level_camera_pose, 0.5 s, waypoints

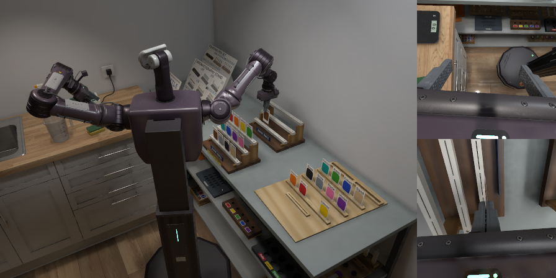R 283 994 1725, -5 100 -3, -89 -6 -45, 0. L -600 803 1529, 59 77 24, 38 0 -93, 110. Base. Camera 1162, -3 57 82, 100 5 0
R571749681495600497411494455000 L350701632559577524538500407110 B500500500

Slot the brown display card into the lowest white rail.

R566753697495600498411495454000 B501500500
